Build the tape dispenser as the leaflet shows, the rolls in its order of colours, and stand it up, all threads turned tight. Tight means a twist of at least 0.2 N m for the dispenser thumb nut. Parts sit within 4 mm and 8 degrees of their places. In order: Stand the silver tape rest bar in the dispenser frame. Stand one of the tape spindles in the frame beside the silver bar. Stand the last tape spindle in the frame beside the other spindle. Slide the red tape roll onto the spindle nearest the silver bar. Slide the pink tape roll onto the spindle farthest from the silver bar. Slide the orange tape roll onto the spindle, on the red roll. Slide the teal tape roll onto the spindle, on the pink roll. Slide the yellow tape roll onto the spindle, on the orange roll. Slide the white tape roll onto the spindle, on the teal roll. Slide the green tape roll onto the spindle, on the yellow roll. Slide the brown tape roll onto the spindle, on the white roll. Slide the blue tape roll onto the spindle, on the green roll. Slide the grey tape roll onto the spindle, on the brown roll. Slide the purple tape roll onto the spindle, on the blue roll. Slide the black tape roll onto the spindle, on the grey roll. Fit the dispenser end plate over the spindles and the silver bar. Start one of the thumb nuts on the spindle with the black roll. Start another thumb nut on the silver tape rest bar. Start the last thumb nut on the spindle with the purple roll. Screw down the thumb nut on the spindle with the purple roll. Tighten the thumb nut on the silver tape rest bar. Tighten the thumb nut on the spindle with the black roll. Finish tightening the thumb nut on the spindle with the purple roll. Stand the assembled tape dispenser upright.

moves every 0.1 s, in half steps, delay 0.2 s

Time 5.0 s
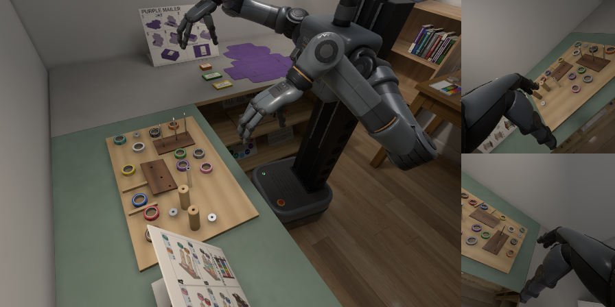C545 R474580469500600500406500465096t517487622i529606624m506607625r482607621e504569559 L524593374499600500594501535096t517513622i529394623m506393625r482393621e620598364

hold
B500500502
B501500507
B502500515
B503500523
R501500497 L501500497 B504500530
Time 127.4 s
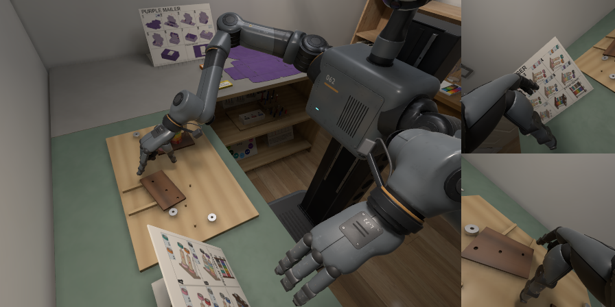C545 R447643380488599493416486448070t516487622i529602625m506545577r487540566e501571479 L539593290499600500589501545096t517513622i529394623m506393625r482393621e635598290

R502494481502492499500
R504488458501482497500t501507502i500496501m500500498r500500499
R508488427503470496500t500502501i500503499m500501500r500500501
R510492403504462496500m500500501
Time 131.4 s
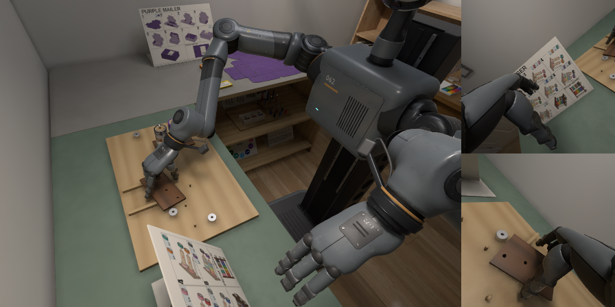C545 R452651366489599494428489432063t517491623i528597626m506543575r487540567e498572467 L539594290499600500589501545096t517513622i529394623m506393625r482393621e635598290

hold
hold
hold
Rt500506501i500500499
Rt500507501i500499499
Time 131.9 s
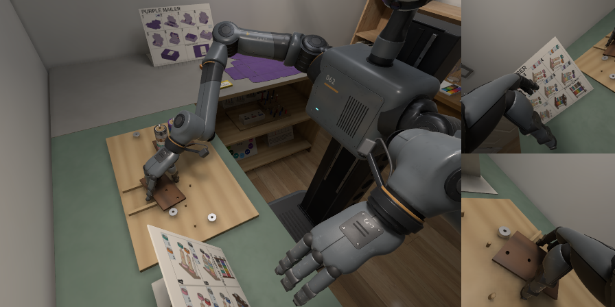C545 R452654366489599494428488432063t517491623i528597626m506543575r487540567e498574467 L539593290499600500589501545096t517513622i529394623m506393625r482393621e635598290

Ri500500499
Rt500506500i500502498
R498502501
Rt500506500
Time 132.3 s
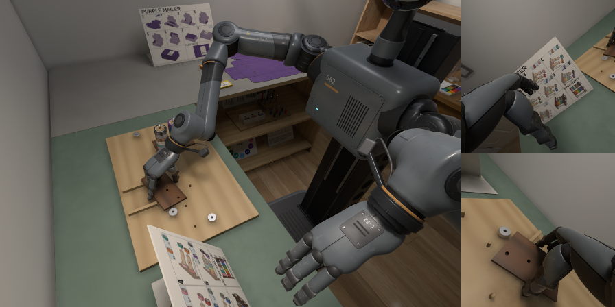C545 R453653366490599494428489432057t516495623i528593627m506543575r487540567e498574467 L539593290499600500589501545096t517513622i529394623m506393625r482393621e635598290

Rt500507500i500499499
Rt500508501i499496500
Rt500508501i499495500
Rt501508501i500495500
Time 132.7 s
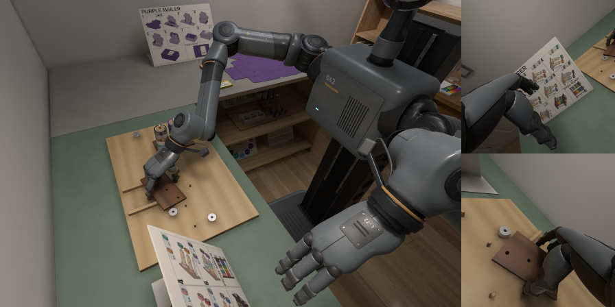C545 R453653366490599495428489432055t516498623i528595625m506543575r487540567e498574467 L539593290499600500589501545096t517513622i529394623m506393625r482393621e635598290

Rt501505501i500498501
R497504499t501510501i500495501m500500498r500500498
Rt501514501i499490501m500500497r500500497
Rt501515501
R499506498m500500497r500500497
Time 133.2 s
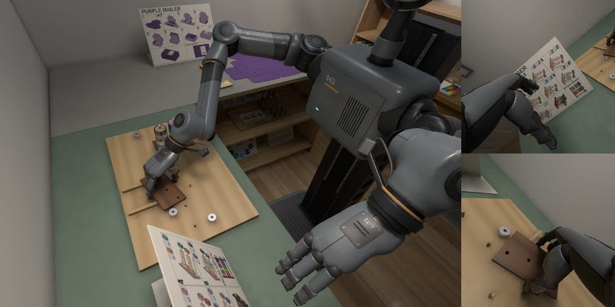C545 R452653366490599495428489432053t516498623i528592625m506543575r487540567e498574467 L539593290499600500589501545096t517513622i529394623m506393625r482393621e635598290

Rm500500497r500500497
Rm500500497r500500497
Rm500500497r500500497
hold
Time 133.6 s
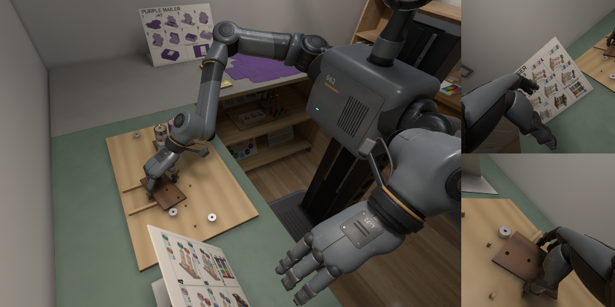C545 R453653366490599495428489432052t516499623i528591625m506544571r487541563e498574467 L539593290499600500589501545096t517513622i529394623m506393625r482393621e635598290

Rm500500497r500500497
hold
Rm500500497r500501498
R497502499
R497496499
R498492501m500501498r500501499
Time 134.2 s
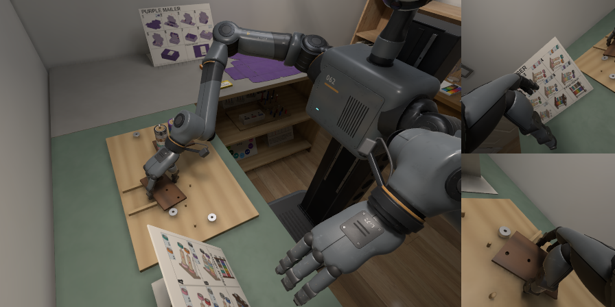C545 R453653366490599495428489432052t516499623i528591625m506544565r487541558e498574467 L539593290499600500589501545096t517513622i529394623m506393625r482393621e635598290

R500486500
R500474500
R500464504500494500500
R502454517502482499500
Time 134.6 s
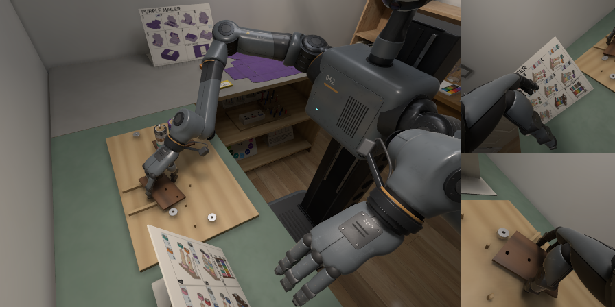C545 R452651366489599494428488432051t516501624i528592625m506545563r487542557e498573467 L539594290499600500589501545096t517513622i529394623m506393625r482393621e635598290

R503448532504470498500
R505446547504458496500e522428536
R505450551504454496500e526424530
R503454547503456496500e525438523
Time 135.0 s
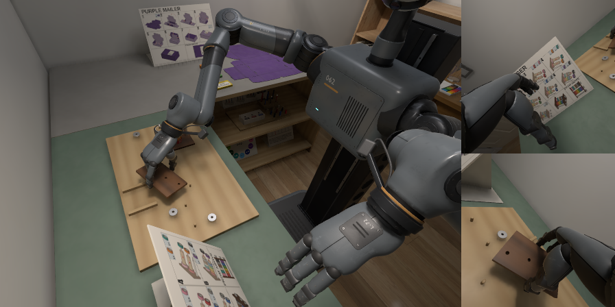C545 R453641371491599495440490420051t516501624i528592625m506545563r486542557e500566472 L539594290499600500589501545096t517513622i529394623m506393625r482393621e635598290

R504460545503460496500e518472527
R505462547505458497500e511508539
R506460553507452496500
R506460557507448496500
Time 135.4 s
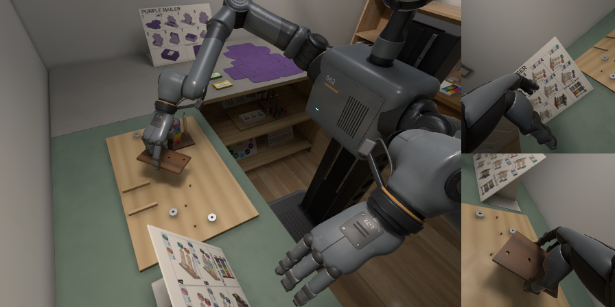C545 R453632381495600494468493405051t516501624i528592625m506545563r486542557e505554479 L539594290499600500589501545096t517513622i529394623m506393625r482393621e635598290

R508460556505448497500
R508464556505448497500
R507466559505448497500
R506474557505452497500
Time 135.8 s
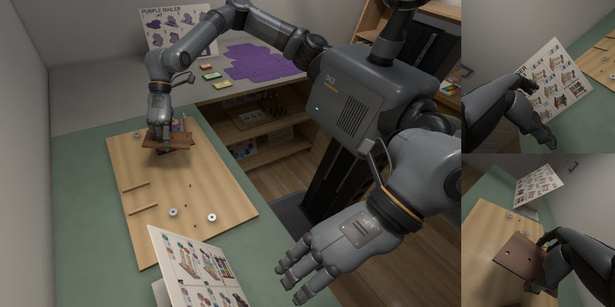C545 R455623394497600497506497400051t516501624i528592625m506545563r486542557e507558487 L539593290499600500589501545096t517513622i529394623m506393625r482393621e635598290

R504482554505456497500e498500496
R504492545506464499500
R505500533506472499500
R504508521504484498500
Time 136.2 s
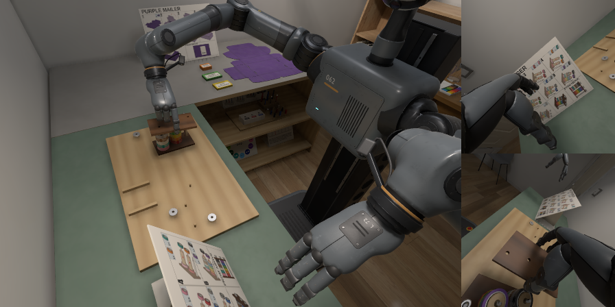C545 R456618406498600499539500408051t516501624i528592625m506545563r486542557e507560488 L539593290499600500589501545096t517513622i529394623m506393625r482393621e635598290

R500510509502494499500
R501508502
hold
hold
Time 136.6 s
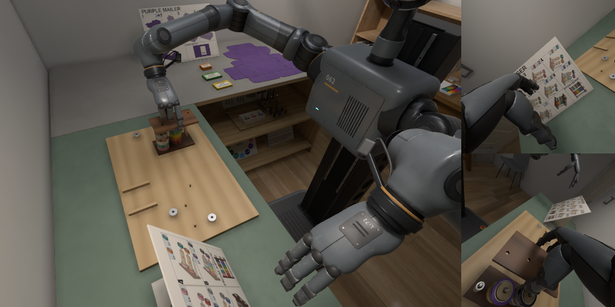C545 R456619410498600501549502413051t516501624i528592625m506545563r486542557e507560488 L539594290499600500589501545096t517513622i529394623m506393625r482393621e635598290

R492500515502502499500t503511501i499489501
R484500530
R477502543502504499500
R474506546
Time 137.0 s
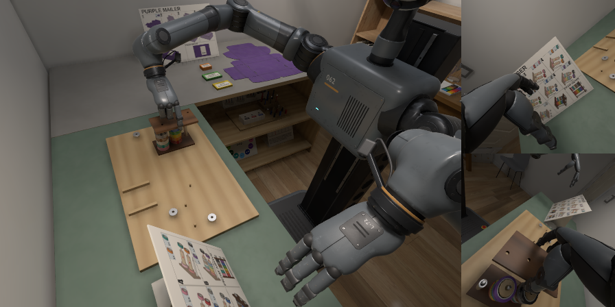C545 R456620412498600502548503412051t516501624i528593625m506545563r486542557e507561488 L539594290499600500589501545096t517513622i529394623m506393625r482393621e635598290

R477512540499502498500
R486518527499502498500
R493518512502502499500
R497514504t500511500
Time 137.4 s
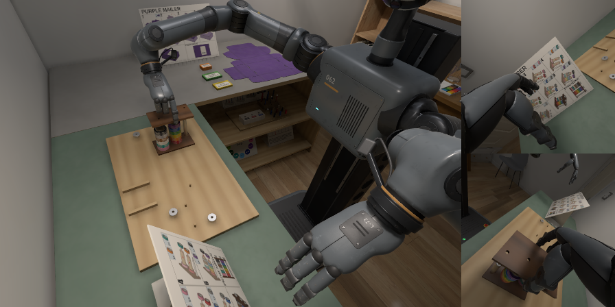C545 R451622421500600502546502411051t517501624i528593625m506545563r486542557e507562490 L539593290499600500589501545096t517513622i529394623m506393625r482393621e635598290

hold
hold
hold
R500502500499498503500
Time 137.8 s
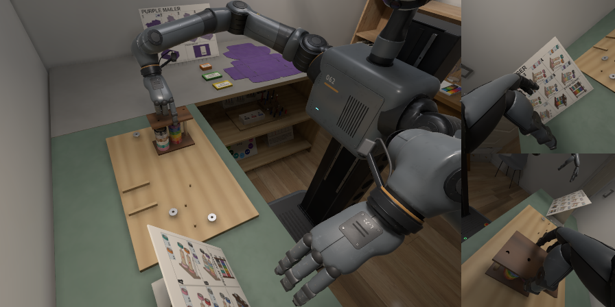C545 R450625422500600503546503411051t516501623i528593625m506545563r486542557e507563490 L539594290499600500589501545096t517513622i529394623m506393625r482393621e635598290

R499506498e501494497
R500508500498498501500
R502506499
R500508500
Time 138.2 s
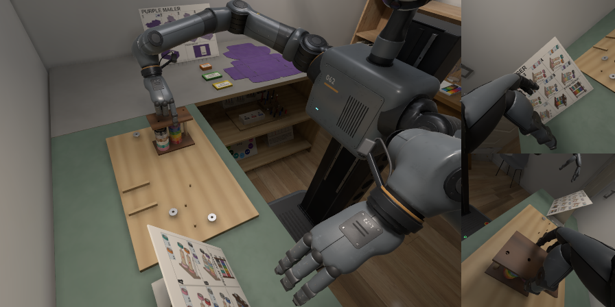C545 R450625422498600502546503412051t516501623i528593625m506545563r486542557e507563490 L539594290499600500589501545096t517513622i529394623m506393625r482393621e635598290

R500508500
hold
hold
hold
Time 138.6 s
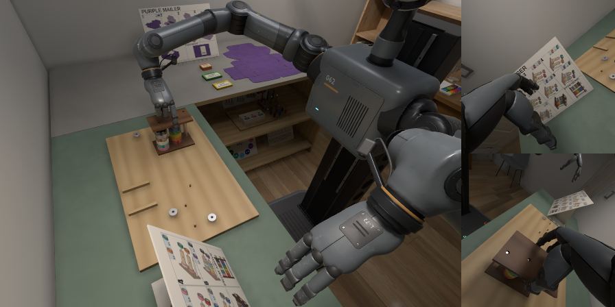C545 R450627421499600502547502412051t516501623i528593625m506545563r486542557e507563490 L539593290499600500589501545096t517513622i529394623m506393625r482393621e635598290

R500504500
R500508500t503511501
R500510500
R500510500
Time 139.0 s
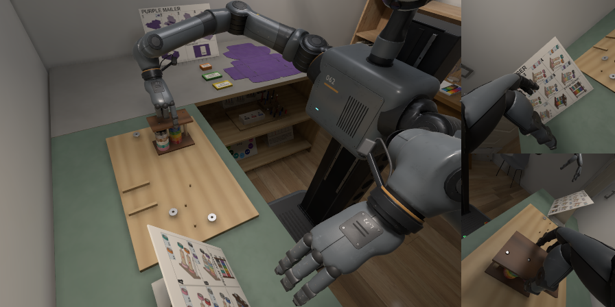C545 R450628421499600502547502412051t516501623i528593625m506545563r486542557e507563490 L539593290499600500589501545096t517513622i529394623m506393625r482393621e635598290

R500510500
R500510500
hold
Rt500512500
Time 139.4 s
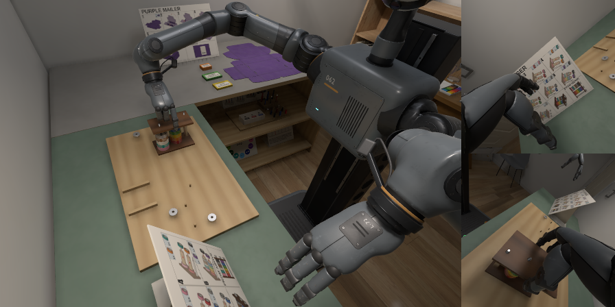C545 R450630421499600502547502412051t517501623i528593625m506545563r486542557e507564490 L539594290499600500589501545096t517513622i529394623m506393625r482393621e635598290

hold
hold
R500502500t501506501i500494501
Rt501500500i500499500
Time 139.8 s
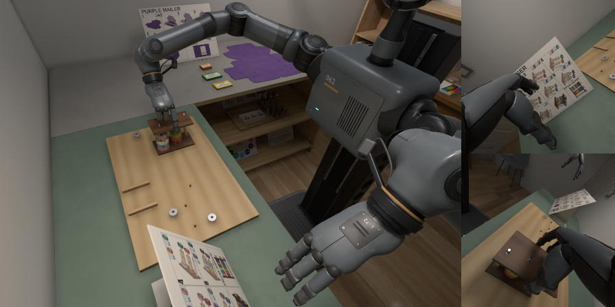C545 R450631421498600502547502412052t516501623i528593626m506545563r486542557e507565489 L539593290499600500589501545096t517513622i529394623m506393625r482393621e635598290

Rt501499500i500501500
Rt500498500i500502500
R500500500t500498500i500502500
R500496500t500497500i500502500
R501492502t501492500i501507500m500499504r500499504
R501486502t500493500m500500506r500499505
R502476499i500504500m500501507r500499505
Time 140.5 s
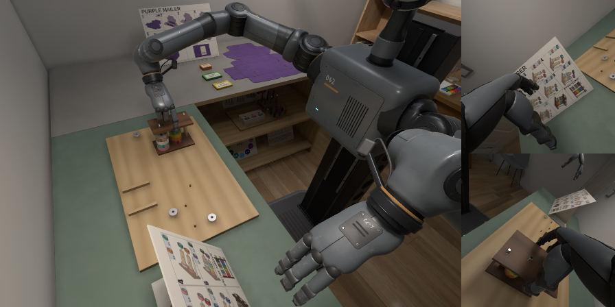C545 R450631421499600502547502412056t517498623i528596625m506545563r486542557e507565489 L539594290499600500589501545096t517513622i529394623m506393625r482393621e635598290

R500464500m500500506r500499505
R500456500m500500505r500499505
R500454500m500499504
R500462500
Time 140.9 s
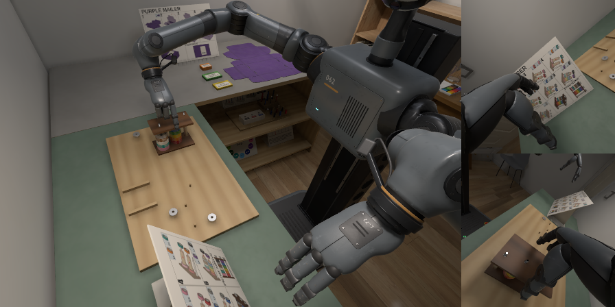C545 R450625421498600502547502412066t517491623i529602625m506545571r487541563e507563490 L539593290499600500589501545096t517513622i529394623m506393625r482393621e635598290

R500474500
hold
R500498500
hold
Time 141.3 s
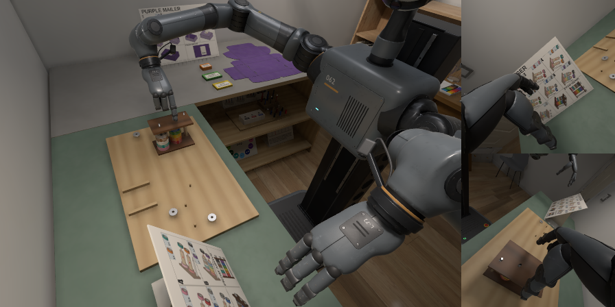C545 R450617421498600502547502412065t517491623i529602625m506544574r487540566e508561490 L539593290499600500589501545096t517513622i529394623m506393625r482393621e635598290

hold
Rm500500501
Rt500499500i500501500m500501512
Rt500498499i500503499m500510532
Rt500497499i500504499m500538546
Rm500560536
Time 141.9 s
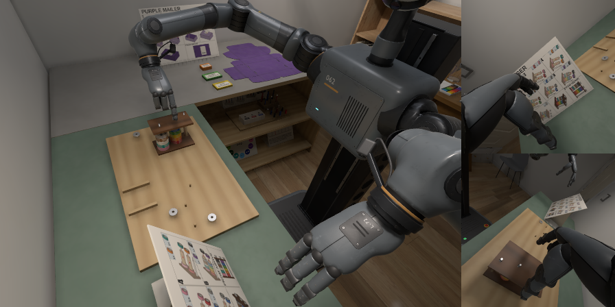C545 R450617421499600502547502412066t517491623i529602625m506543578r487540566e508561490 L539593290499600500589501545096t517513622i529394623m506393625r482393621e635598290

Rm500545518
Rm500527502
Rm500512499
hold
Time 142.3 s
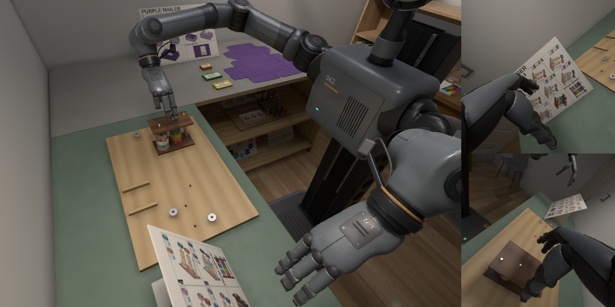C545 R450617421499600502547502412096t517488622i529606624m506595626r487540566e508561490 L539593290499600500589501545096t517513622i529394623m506393625r482393621e635598290

R488498504500506500500t500505501i499491501m500493499
R468494507500516500500t500510502i499485501m500488500e495496489
R440502514500530500500t500511501i499486501m500488500e488500479
R411518519500542500500t500513500i499488500m500489500e482512469
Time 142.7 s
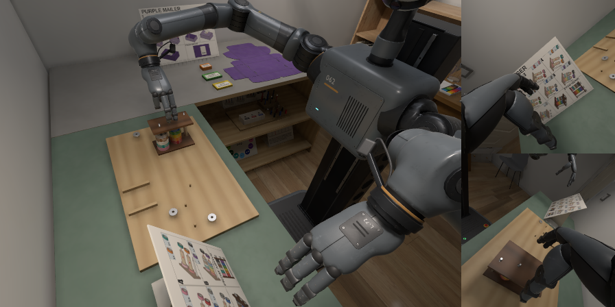C545 R449617422499600502545502411096t517489622i529604624m506605625r487540566e508561490 L539593290499600500589501545096t517513622i529394623m506393625r482393621e635598290

R396540525500552500500t500511500i499488500m500488500e477524462
R394556526498554501500t500512500i499489500m500488500e477530458
R406574522498550501500t500513500i499489500m500488500
R424590518499546503500t500511500i500495500m500490500
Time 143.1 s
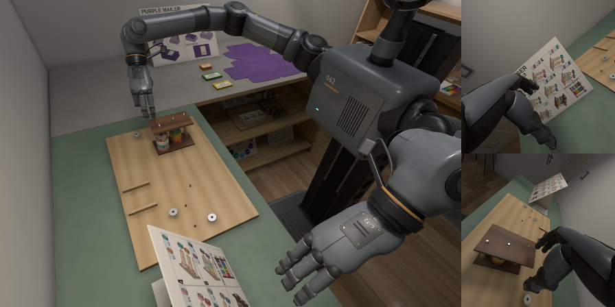C545 R432621426500600502517502402066t517504624i527585625m506588624r487540566e504564483 L539593290499600500589501545096t517513622i529394623m506393625r482393621e635598290

R446588513499536503500t500508500i500495500m500495500
R471574510501522502500t500502500i500498500m500497500
R488552504501510502500t500502500
R498530501t500502500i500498500m500497500
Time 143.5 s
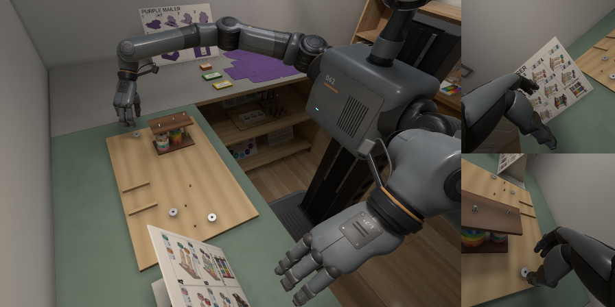C545 R415638430501600501484501401042t517517624i526576625m506575625r487540566e499574474 L539594290499600500589501545096t517513622i529394623m506393625r482393621e635598290

R500514500t500501500i500499500m500499500
Rt500501500i500500499
Ri500501500m500501500
hold
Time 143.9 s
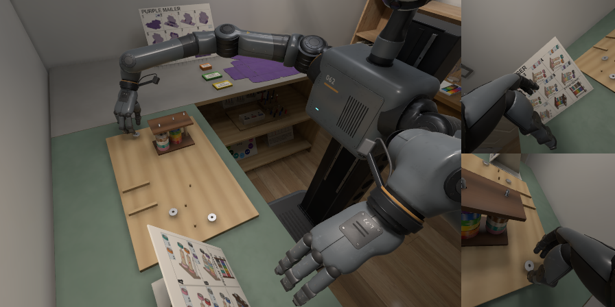C545 R414646430500600501480501402038t517519624i526573625m506573624r487540566e499578473 L539593290499600500589501545096t517513622i529394623m506393625r482393621e635598290

hold
R500516500
R500532500498502501500
R500534500
R500528500500500500500
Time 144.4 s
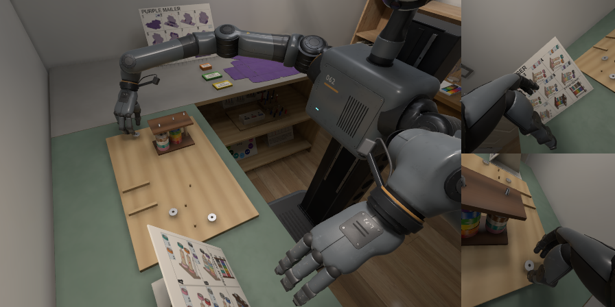C545 R414647430500600501480501402038t517519624i526574625m506574625r487540566e499579472 L539593290499600500589501545096t517513622i529394623m506393625r482393621e635598290

R500520500
R502512499e498500492
R501506502
hold
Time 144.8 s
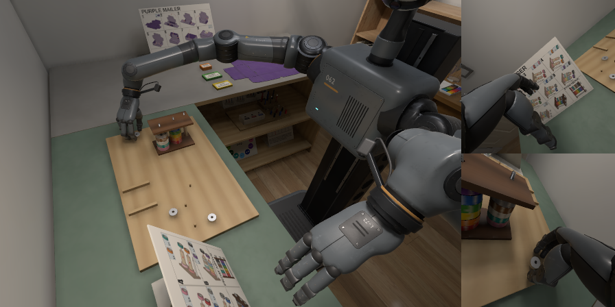C545 R414654430500600501479501402038t517519624i526574625m506574625r487540566e499582471 L539593290499600500589501545096t517513622i529394623m506393625r482393621e635598290

R500500500
hold
R500500500t500503500i500497500m500497500
Rt500505500i499495500m500495500
R500498500t500505500i499494500
Rt500505500i499494500m500495500
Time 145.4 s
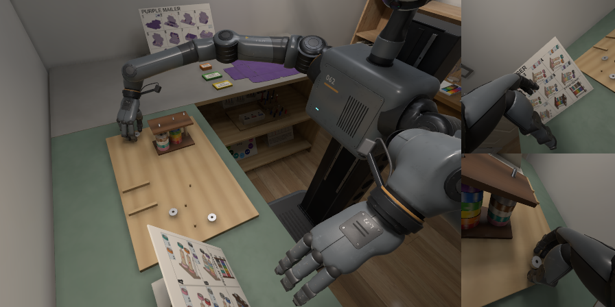C545 R414655430500600501479501402037t517520624i526574625m506574625r487540566e498582470 L539593290499600500589501545096t517513622i529394623m506393625r482393621e635598290

Rt500504500i499494500m500495500
Rt500504500i499494500m500495500
Rt500504500i499494500m500495500
Rt500499500i500498500m500495500
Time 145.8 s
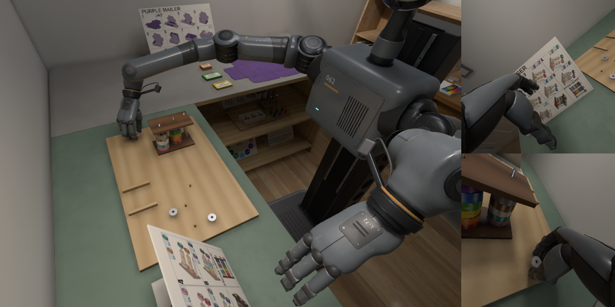C545 R414654430500600501479501402024t517526624i525566625m506567625r487540566e498582471 L539594290499600500589501545096t517513622i529394623m506393625r482393621e635598290

Rt500499500m500495500
Rt500504499i500496499m500499499
Rt501511498i500494499m500499499r500500499
Rt501512497i500494498r500500497
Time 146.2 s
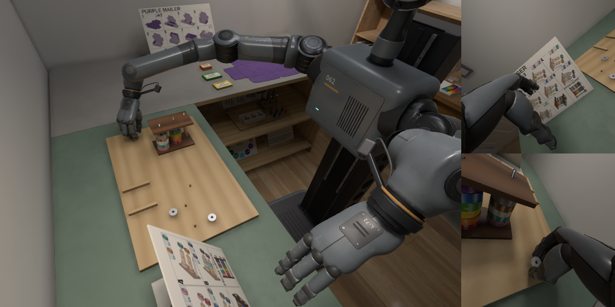C545 R414654430500600501479501402021t517525624i525563625m506562625r487540566e498582471 L539593290499600500589501545096t517513622i529394623m506393625r482393621e635598290

Rm500497499
Ri499494498r500500497
Ri499493498m500496498r500500497
Rt501510498
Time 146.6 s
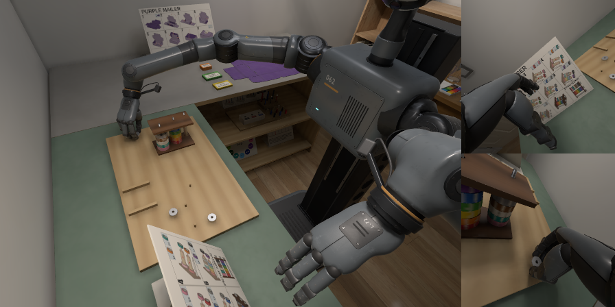C545 R414654430500600501479501402018t517528623i525563625m506563625r487540564e498582471 L539593290499600500589501545096t517513622i529394623m506393625r482393621e635598290

Rr500500497
hold
R500496500t502511498r500501497
R500478500
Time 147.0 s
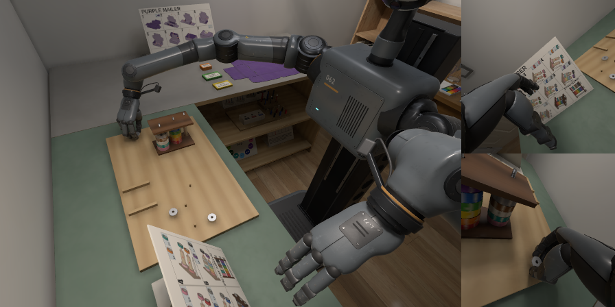C545 R414654430500600501479501402018t516528624i525563625m506562624r487540561e498582471 L539593290499600500589501545096t517513622i529394623m506393625r482393621e635598290

R503452501500496500500t502512497m500496499r500501498
R513424496500480500500i499493498r500501499
R525408488500460500500t501512497i499492498r500501499
R535410480500446500500t501512497m500495498r500501499
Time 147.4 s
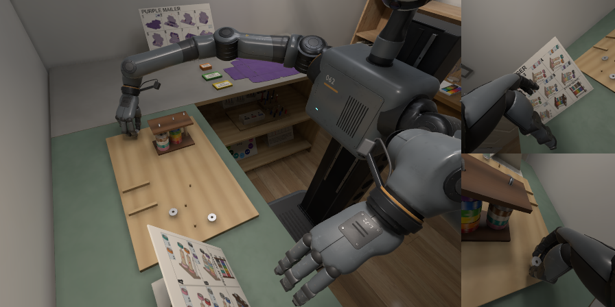C545 R414649430500600501480501402018t517528624i525563625m506562624r487541558e499579472 L539594290500600500589501545096t517513622i529394623m506393625r482393621e635598290

R544424476500438500500t501513497e494472461
R549438473500434500500
R553446472501434497500
R557454472501434497500
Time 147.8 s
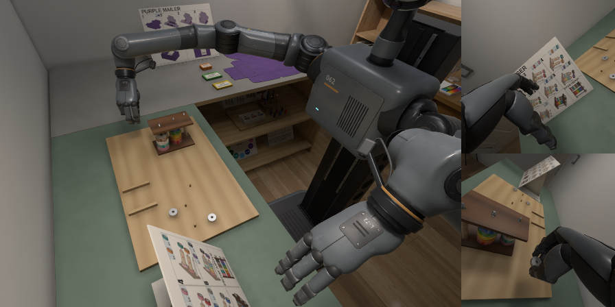C545 R421631427499600501517501401018t516528624i525563625m506562624r486542557e498572469 L539594290499600500589501545096t517513622i529394623m506393625r482393621e635598290

R559462471502434499500
R559472471502436499500
R557480472501438497500
R548494476501450497500e501490488
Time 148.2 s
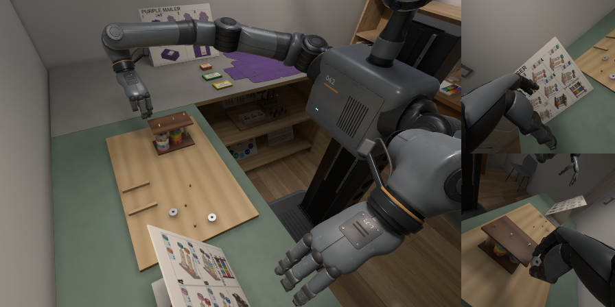C545 R432621420499600501562501421018t516528624i525563625m506562624r486543556e498569463 L539594290499600500589501545096t517513622i529394623m506393625r482393621e635598290

R534504483499464498500
R518510491499482498500
R505512497
R500508500
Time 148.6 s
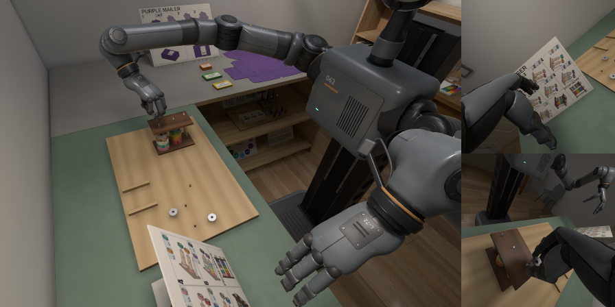C545 R442618415499600500586501450018t516528624i525563625m506562624r486543556e498567461 L539594290499600500589501545096t517513622i529394623m506393625r482393621e635598290

hold
hold
hold
R502508499
